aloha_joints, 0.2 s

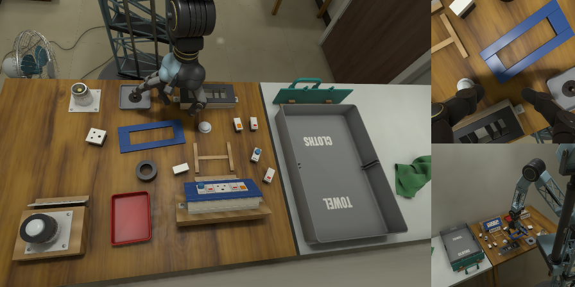R joints -54 37 -15 128 10 11 135, 476 317 98, 14 -3 -99, -22 -97 0, 56, tips 0 -41 176, 30 124 157, 0 39 178, -30 123 158. Torso joints 587. Camera 894 406 719, -46 6 -89, -18 97 16
[-0.937, 0.650, -0.257, 2.231, 0.178, 0.195, 2.362, 0.37, 0.000, -0.041, 0.176, 0.030, 0.124, 0.157, 0.000, 0.039, 0.178, -0.030, 0.123, 0.158, 0.587]

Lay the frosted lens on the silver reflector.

[-1.022, 0.681, -0.282, 2.207, 0.136, 0.148, 2.328, 0.37, 0.000, -0.041, 0.176, 0.030, 0.124, 0.157, 0.000, 0.039, 0.178, -0.030, 0.125, 0.157, 0.587]
